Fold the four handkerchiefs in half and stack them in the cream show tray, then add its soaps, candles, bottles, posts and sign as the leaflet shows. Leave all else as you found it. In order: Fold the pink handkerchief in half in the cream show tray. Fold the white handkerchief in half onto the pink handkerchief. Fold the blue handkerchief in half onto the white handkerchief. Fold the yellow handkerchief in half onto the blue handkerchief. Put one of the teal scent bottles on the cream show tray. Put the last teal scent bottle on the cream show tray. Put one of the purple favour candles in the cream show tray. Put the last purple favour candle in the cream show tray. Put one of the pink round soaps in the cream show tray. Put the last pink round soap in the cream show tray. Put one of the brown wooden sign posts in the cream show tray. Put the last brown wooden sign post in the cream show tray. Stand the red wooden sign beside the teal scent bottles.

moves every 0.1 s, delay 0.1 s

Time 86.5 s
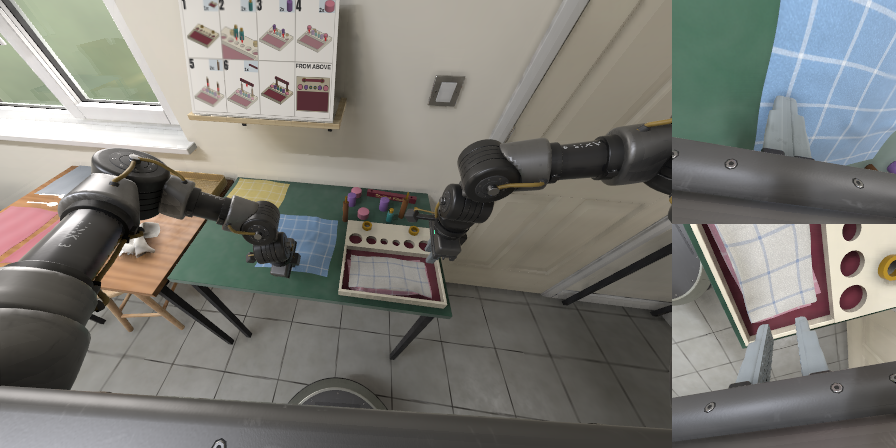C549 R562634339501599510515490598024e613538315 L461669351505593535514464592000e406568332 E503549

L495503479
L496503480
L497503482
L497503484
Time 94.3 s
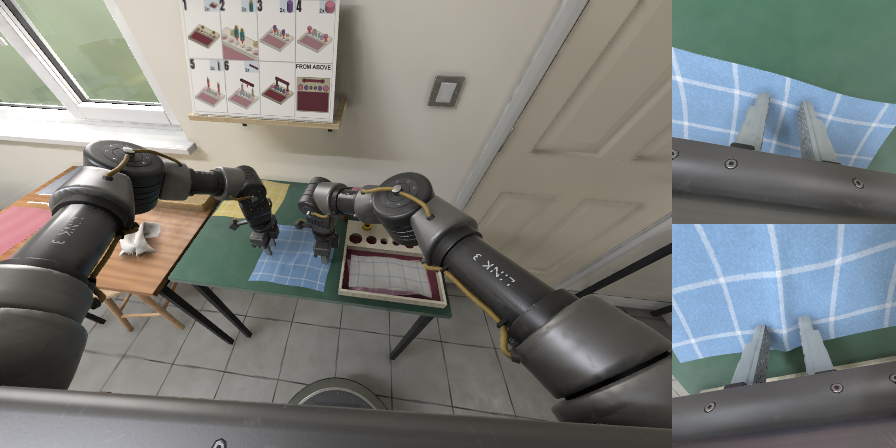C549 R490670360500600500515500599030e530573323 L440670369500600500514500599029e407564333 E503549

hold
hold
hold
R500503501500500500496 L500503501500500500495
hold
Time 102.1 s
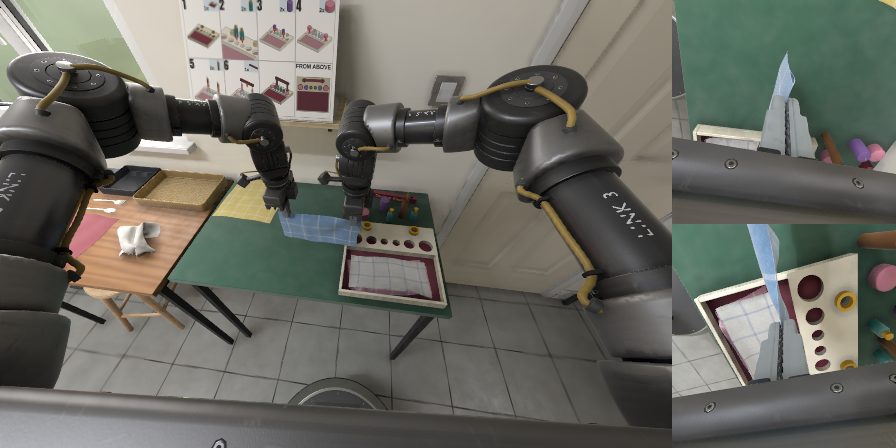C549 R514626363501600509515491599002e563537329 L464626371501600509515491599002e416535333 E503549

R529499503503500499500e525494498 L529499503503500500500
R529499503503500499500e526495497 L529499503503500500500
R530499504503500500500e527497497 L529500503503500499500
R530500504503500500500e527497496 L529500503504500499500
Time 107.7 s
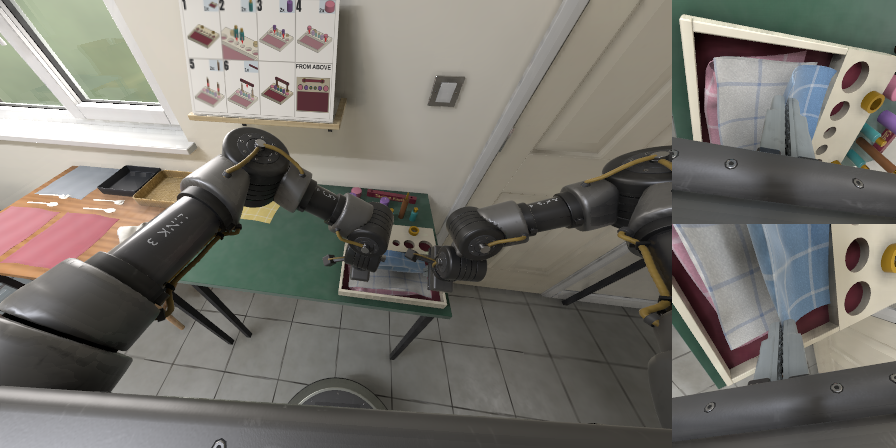C549 R567656337506591542514458590002e613557317 L517656344506591542514458590002e465559331 E503549

R498508488 L498507488
R498507489501500500500e499514500 L498507489501500500500
R498506490502500500500e500516500 L498507490502500499500
R499506490 L499506490
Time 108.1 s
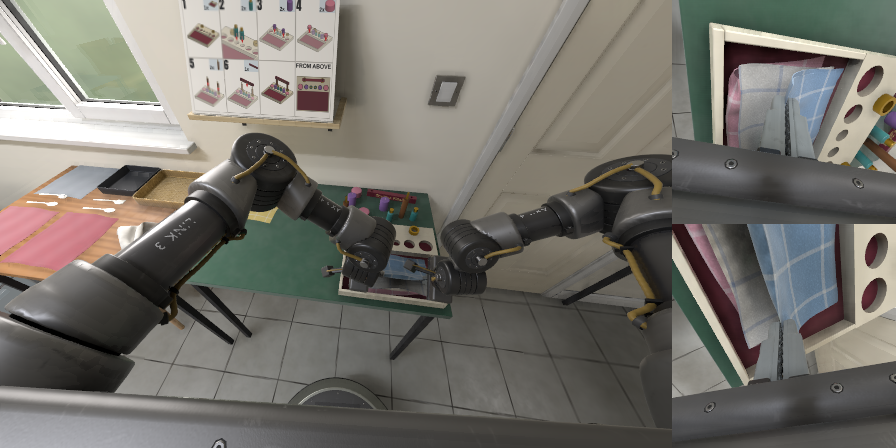C549 R566658333507590543514456589002e612561318 L516658339506590544514456589002e467560331 E503549

R499506491 L499505491501500500500
R498505492501500499500 L498505491501500500500
R498504493 L498504492501500500500
R499502495501500500500 L499503496
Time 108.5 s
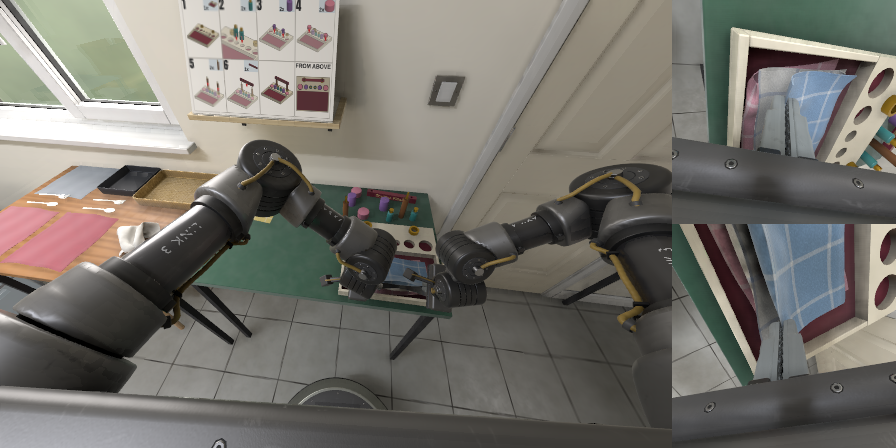C549 R565661329507589545513454588002e609566319 L516661335507589545513454588002e469563330 E503549

R500501498
hold
L500499500
R500500500
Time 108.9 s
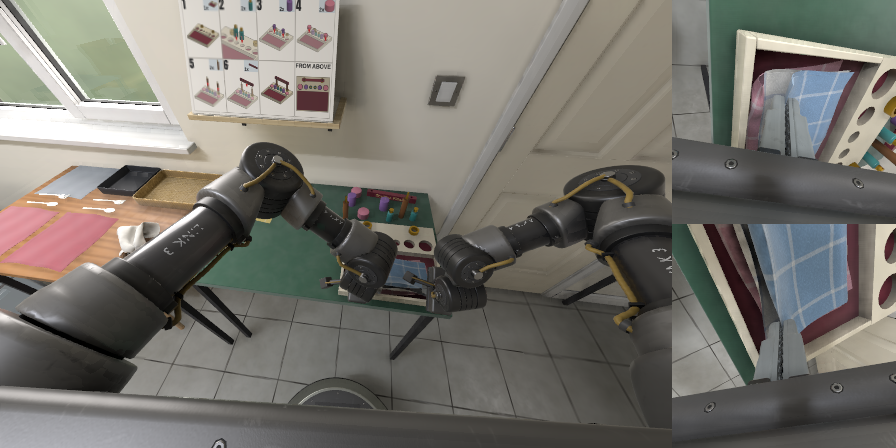C549 R565661328507589545514454588002e609566319 L516661335507589545513454588002e469563330 E503549

R500502499 L499502498
R500505498500500500515 L500505497500500500514
R500503500500500500511 L500504500500500500511
R500500502500500500520 L500500503500500500520
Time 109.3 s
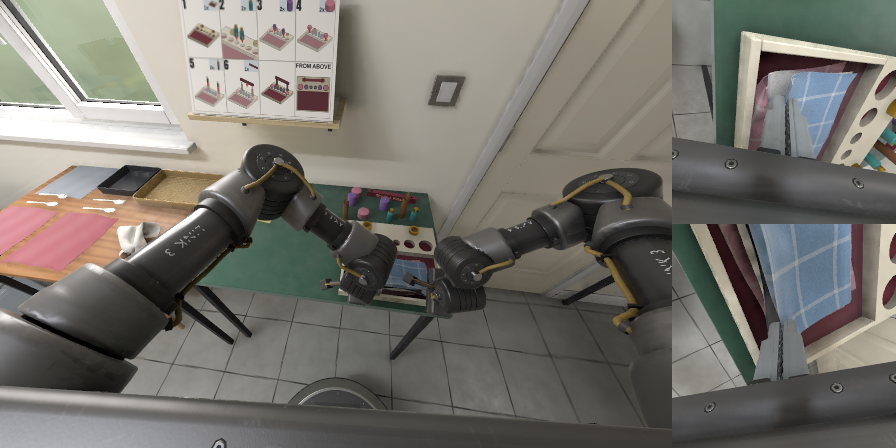C549 R565663328507589545514454588005e609567319 L516662334507589545513454588002e470564329 E503549

R500498503 L500498503
R500498503500500500511 L500498503500500500511
hold
R501499501
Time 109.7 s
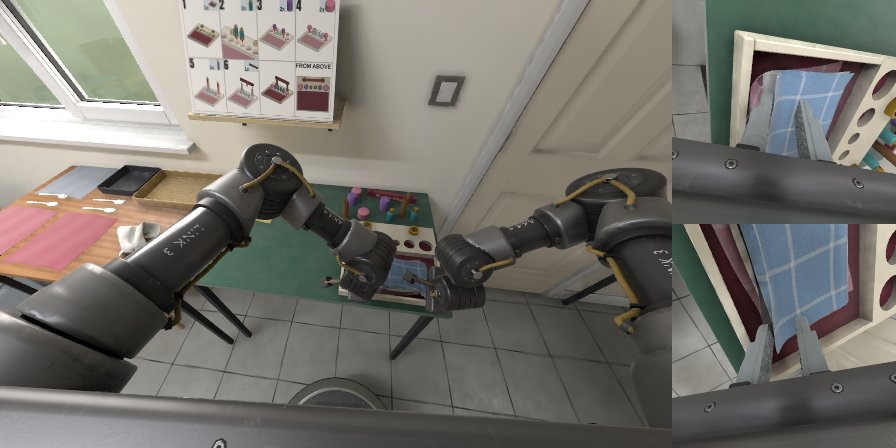C549 R565662329507589545514454588024e610567318 L516662336507589545513454588024e469564330 E503549

R500498500 L500498499
R499495498 L500495498
R499490496 L499491496
R499486495 L499487495
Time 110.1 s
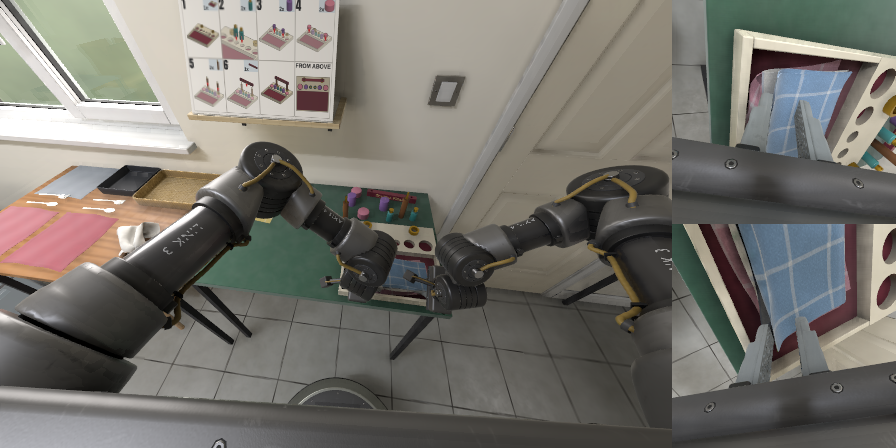C549 R565660329507589545514454588024e609566319 L516661335507589545513454588024e469563330 E503549

R500483496498500500500 L499484496499500500500
R500482498495500500500 L500483498496500501500
R500482501493500501500 L500482501494500501500
R500482503492500501500 L500482502492500501500
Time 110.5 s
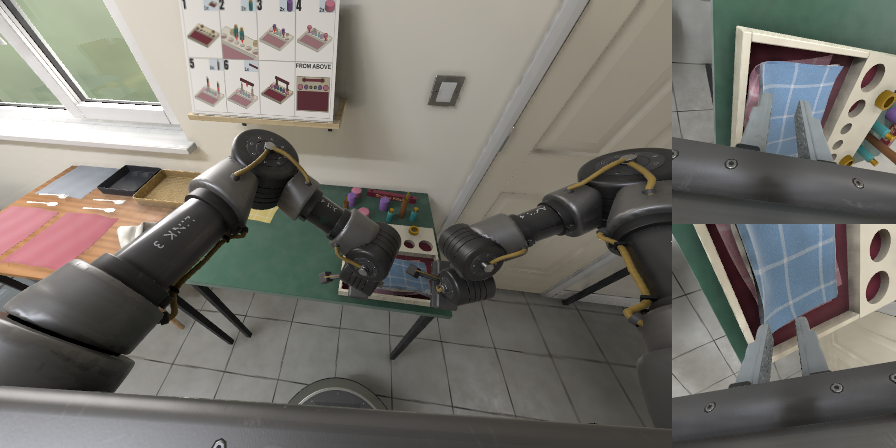C549 R565652327506591540514460590024e610557319 L515653334506591541514459590024e467557331 E503549

R500482504491500501500 L500482504492500501500e489483504
R499481506491500501500 L500482506493500501500e489482503
R498481508491500502500 L500481508494500501500
R498482510492500502500 L498482510494500501500
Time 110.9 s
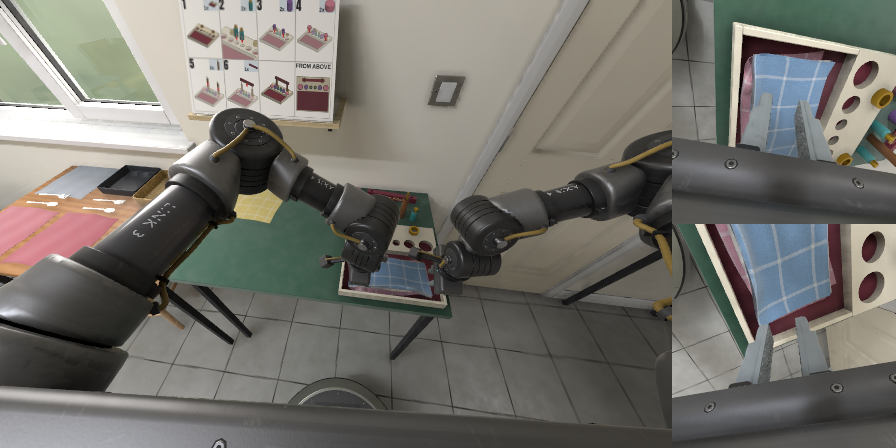C549 R565645329505596529514470594024e614550317 L515646336505595532514468594024e464551332 E503549

R497483511492500501500e501482497 L497483512495500500500
R496484512492500501500e498484499 L495484514495500500500
R494485513493500501500e497486500 L495484514495500501500
R495487513494500501500e495489501 L495486514496500501500
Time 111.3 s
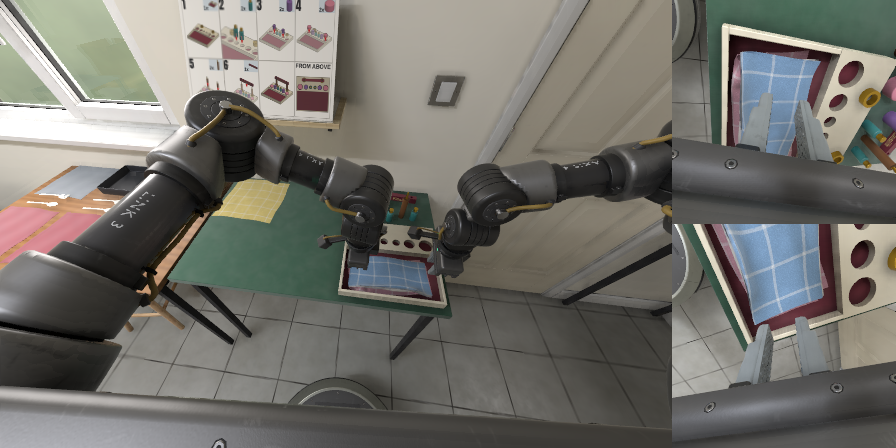C549 R564638335503599517515483597024e615542315 L514638342504597524515476596024e457545333 E503549

R496489512494500501500 L496488513497500501500
R497492510495500501500 L497490511497499500500
R497495506 L498495506
L499499502500500500500
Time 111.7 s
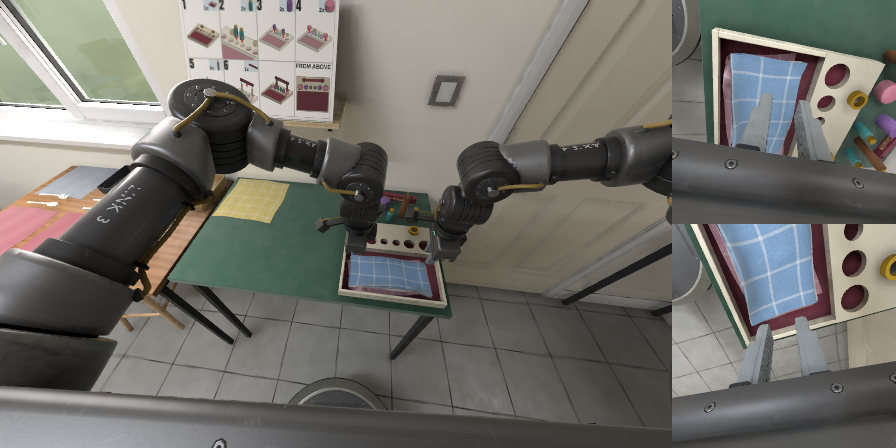C549 R562634339502600510515490598024e613539316 L512634346503598520514480597024e454542333 E503549

R500500500 L500500500
hold
L499500501
L491500505
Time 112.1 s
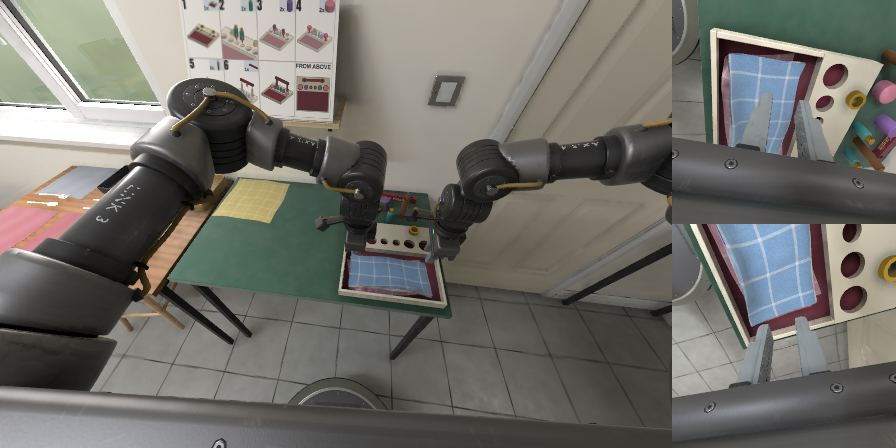C549 R562634339502599510515490598024e613539316 L512634347503598520514480597024e455542334 E503549

L482501509501500500497
L476501512
L473502514501500500500
L471503516501500500497
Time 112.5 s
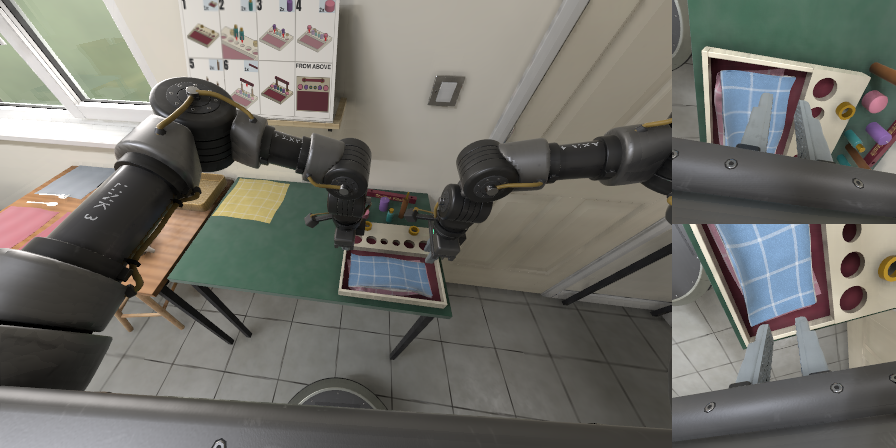C549 R562634339502599510515490598024e613539316 L503634352503598521514478597021e446542335 E503549

L469504518502500500500
L466504520502500500500e469500502
L464505521502500500496e468498500
L464506521502500499500
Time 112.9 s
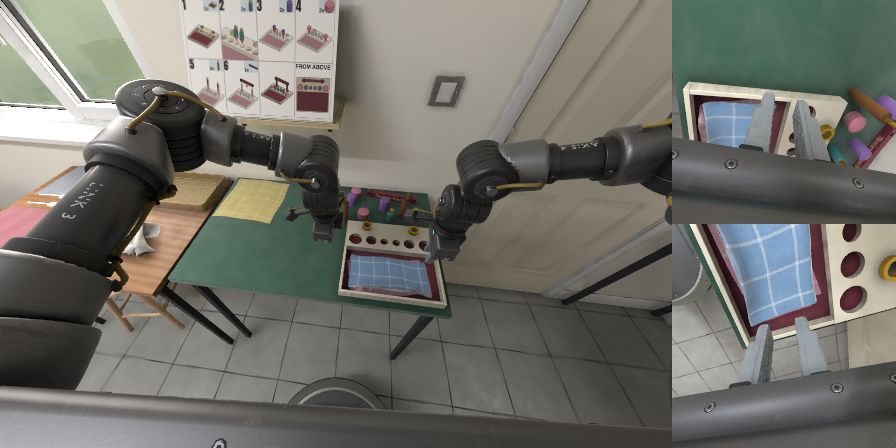C549 R562634339502599510515490598024e613539316 L491636359503597524515476596016e436543336 E503549

L464507522502500499500
L462507525502500500500
L462508525502500500496
R500500500 L462509526502500500500
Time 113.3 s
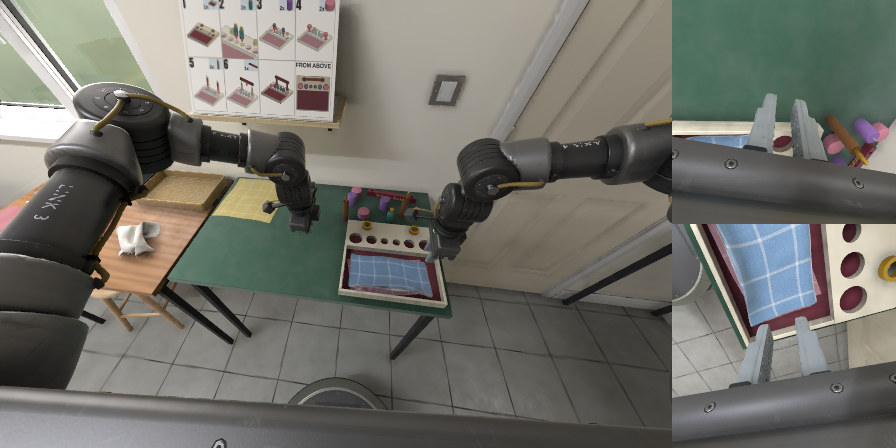C549 R562633339502599510515490598024e613538316 L473639370504596527514473595012e419545335 E503549

L462509526502500500500
L461510527503500499500e475505495
L461510528503500499497
L459511530503500500500
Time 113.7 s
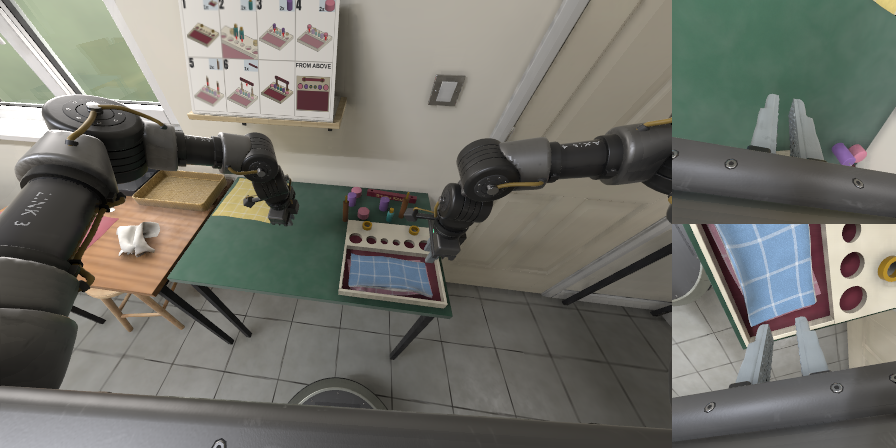C549 R562634339502599510515490598024e613539316 L458643380504595529514470594008e410547333 E503549

L459512530
L460512531502500500500
L462513530503500499500
L465515528
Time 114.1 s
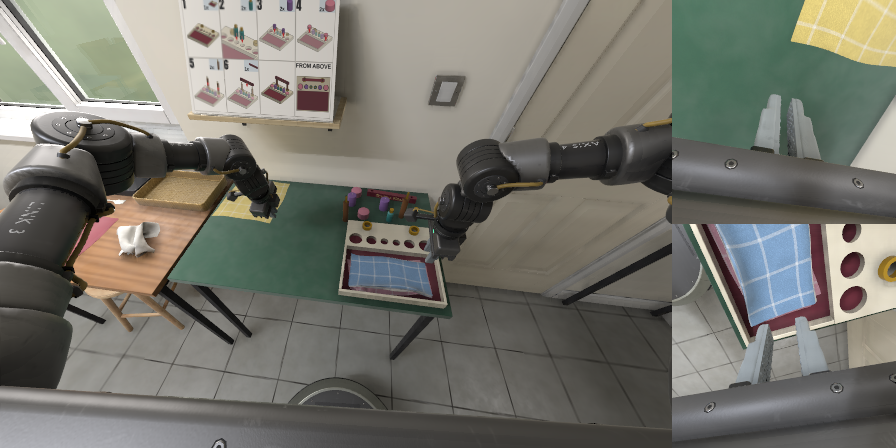C549 R562634339502599510515490598024e613539316 L439649395505594532514467593009e401554331 E503549

L471516525502500500503
L478517522502500500503
L485518518502500500491
L491519515
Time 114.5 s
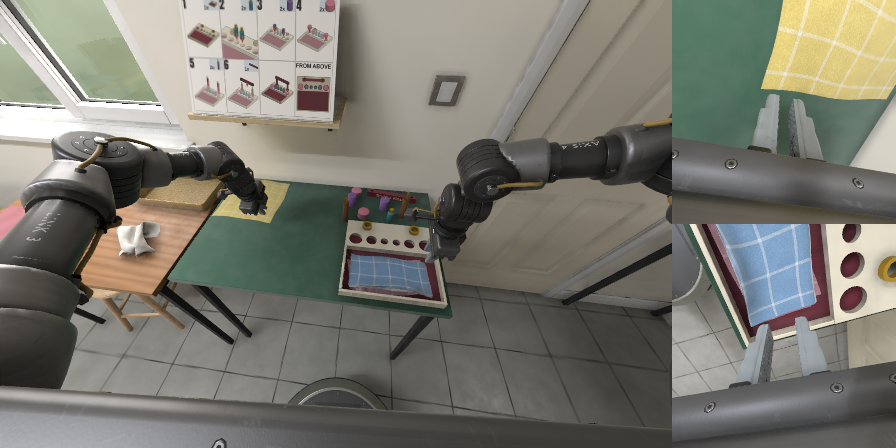C549 R562634339502599510515490598024e613539316 L429656404505594534514465593005e402559331 E503549

L495521512502499500500
L498523508
L499523506
L500516504
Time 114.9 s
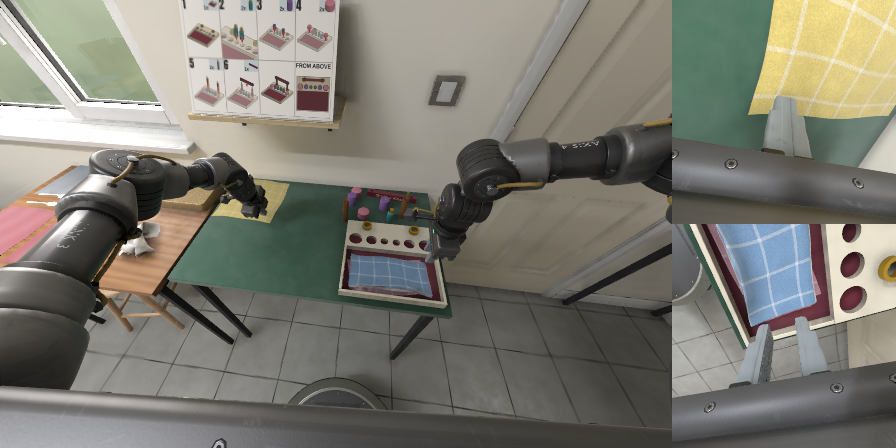C549 R562634339502599510515490598024e613539316 L427666408505593536514464592000e408570332 E503549

L500509501
L500504500
L500504499
hold
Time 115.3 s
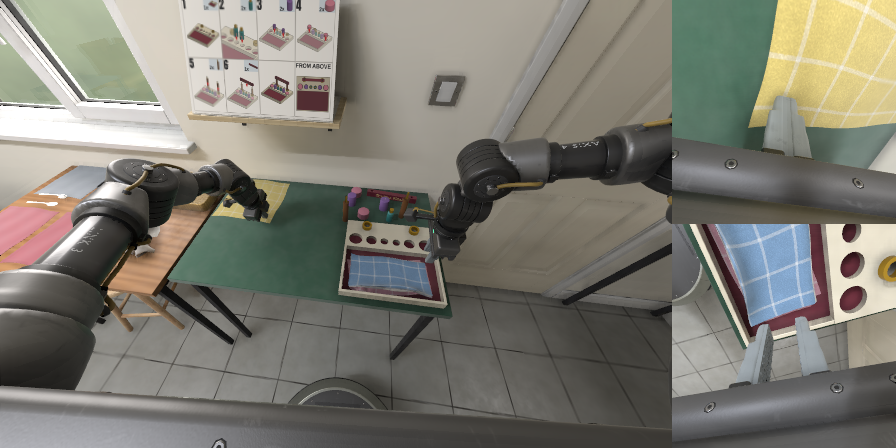C549 R562634339502599510515490598024e613539316 L427669409505593536514464592000e409572332 E503549

L500502500
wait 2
L503502496e500496501
L506502492
L508502489
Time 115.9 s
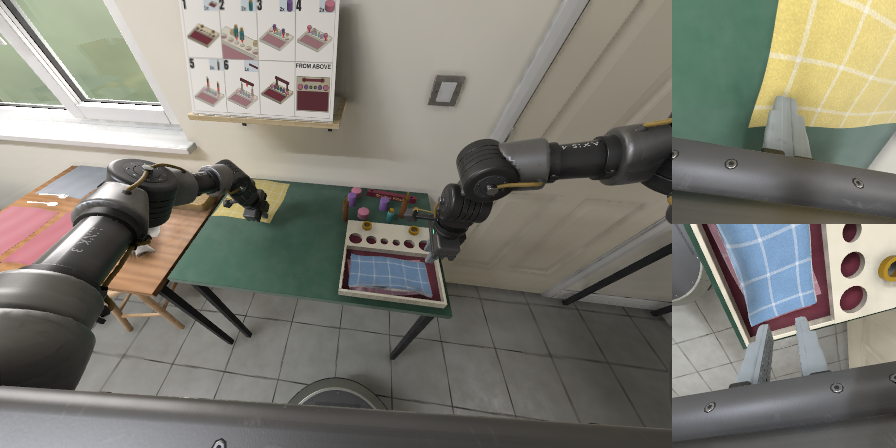C549 R562634339502599510515490598024e613539316 L428669408505593536514463592000e409571332 E503549

L509502487
L511502485
L512502483
L513502482
